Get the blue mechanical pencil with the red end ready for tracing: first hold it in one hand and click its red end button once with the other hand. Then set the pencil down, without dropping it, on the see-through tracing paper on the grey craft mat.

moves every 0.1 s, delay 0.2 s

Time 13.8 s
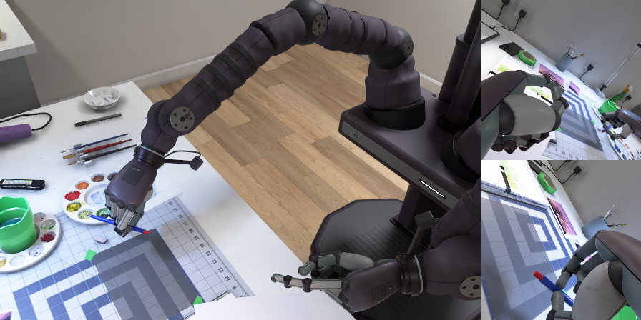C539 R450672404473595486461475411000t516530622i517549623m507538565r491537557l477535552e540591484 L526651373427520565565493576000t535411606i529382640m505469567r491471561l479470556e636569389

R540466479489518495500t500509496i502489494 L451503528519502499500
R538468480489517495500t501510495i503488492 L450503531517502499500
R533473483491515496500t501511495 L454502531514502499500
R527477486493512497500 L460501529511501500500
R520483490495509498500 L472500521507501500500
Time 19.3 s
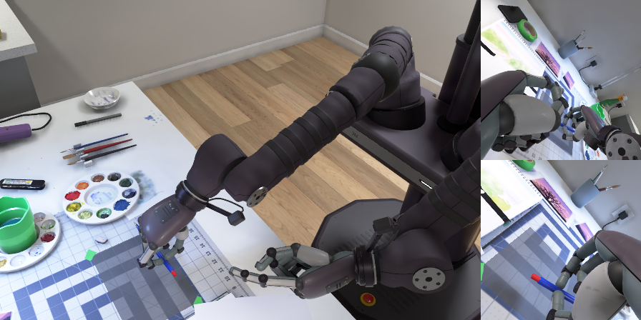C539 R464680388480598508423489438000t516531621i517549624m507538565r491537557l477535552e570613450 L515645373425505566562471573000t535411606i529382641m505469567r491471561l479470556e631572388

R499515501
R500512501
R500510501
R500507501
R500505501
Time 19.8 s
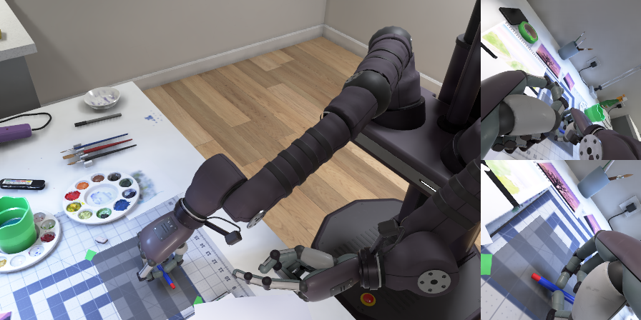C539 R464687387480597511421491439000t516531621i517549624m507538565r491537557l477535552e568619450 L516645373425504566562471573000t535411606i529382641m505469567r491471561l479470556e632572388

hold
hold
Rt501505498i502492496
Rt501506498i502491495
Rt501508498i502490495
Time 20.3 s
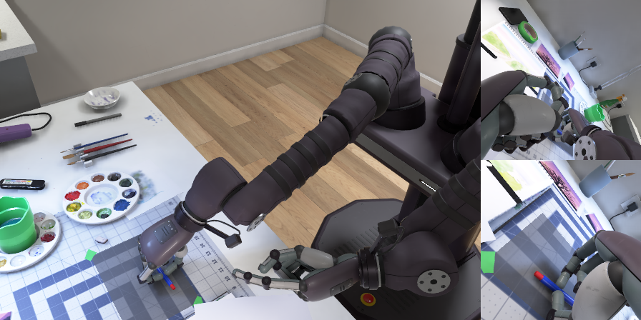C539 R464689387480597511421491439000t517531621i517549624m507538565r491537557l477535552e568620450 L516645373425504566562471573000t535411606i529382641m505469567r491471561l479470556e632572388

R501501501t501509497i502489494
Rm500500501
R501500501t500506498i499494495m500499504r500498503l501499503
Rt500499500i497502497m499499507r500496508l501497506
R501499502t500495500i497509499m499497510r500498507l500498507
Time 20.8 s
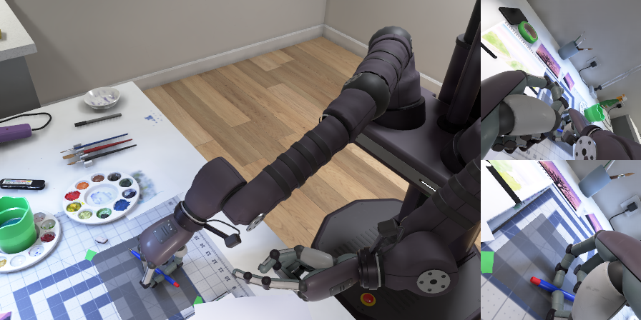C539 R464689387480597511421491439000t516531621i521548624m507537567r491536558l477535552e568620450 L516645373425504566562471573000t535411606i529382641m505469567r491471561l479470556e632572388

R500498502t500494501i498510500m500498510r500497508l500499506
Rt500494501i497508501r500499506l500499505
R501497501i498503500
hold
R501496501t499493500i499505500
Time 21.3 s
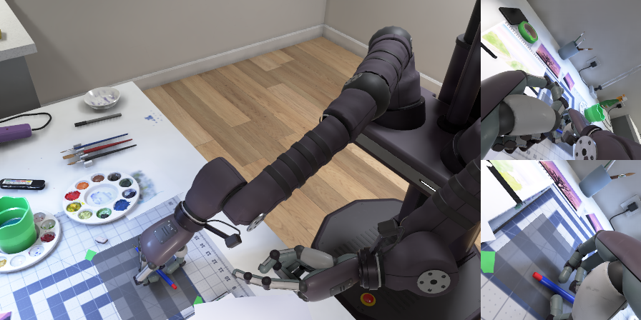C539 R464688387480597511421491439008t516524622i516560623m507535579r491532570l478532562e568620450 L516645373425504566562471573000t535411606i529382641m505469567r491471561l479470556e632572388

R500495501t499495500 L501499501
R500493502t499496500i499505500
R501489502t499491500i499510500
R502482503499499500500
R506473507496499500500t500494500i500506500
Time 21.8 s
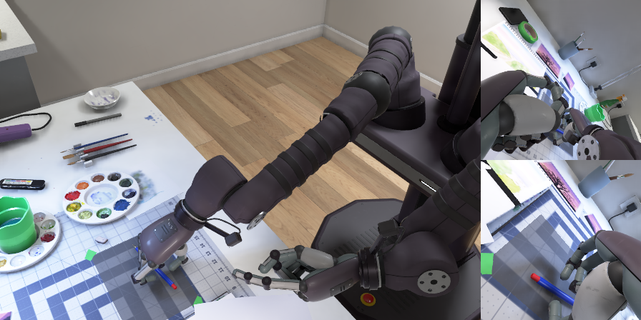C539 R464687388480597511421491439020t515516622i515568623m507535579r491532570l478532562e568619450 L516645373425504566562471573000t535411606i529382641m505469567r491471561l479470556e632572388

R510465513492498501500
R518457521486497502500
R523452528482496502500
R527452531481496502500
R526457530482496502500
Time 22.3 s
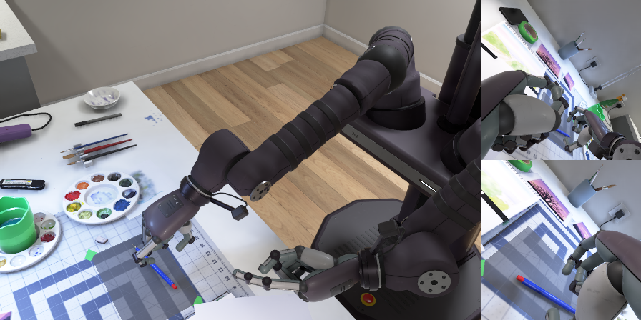C539 R468673392478598497424481438029t515510622i515574623m507535579r491532570l478532562e575597453 L516645373425504566562471573000t535411606i529382641m505469567r491471561l479470556e632572388

R522467523486497501500
R515477517490498501500
R509487509 L500499501
hold
hold
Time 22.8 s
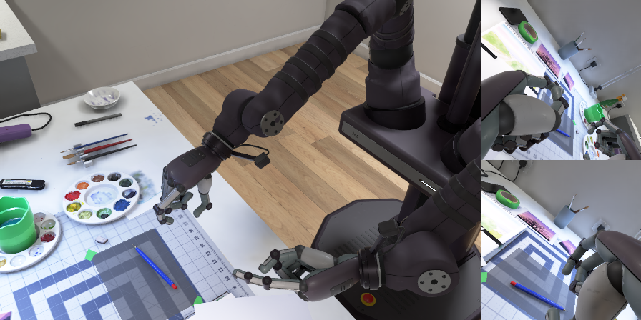C539 R476660400476595478427467440029t515510622i515574623m507535579r491532570l478532562e574572471 L516645373425504566562471573000t535411606i529382641m505469567r491471561l479470556e632572388

hold
hold
hold
hold
hold
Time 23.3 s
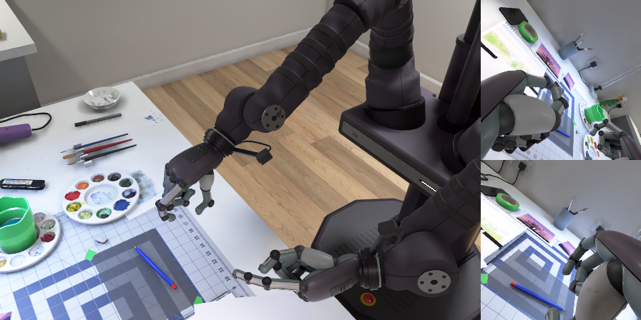C539 R476659400477595477427468440029t515510622i515574623m507535579r491532570l478532562e574571472 L516645373425504566562471573000t535411606i529382641m505469567r491471561l479470556e632572388

hold
hold
hold
hold
hold
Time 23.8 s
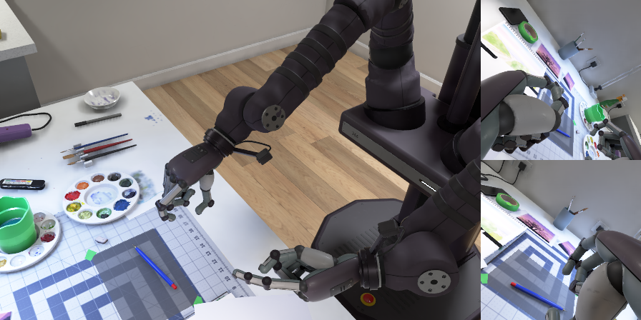C539 R476659400477595477427468440029t515510622i515574623m507535579r491532570l478532562e574571472 L516645373425504566562471573000t535411606i529382641m505469567r491471561l479470556e632572388

done
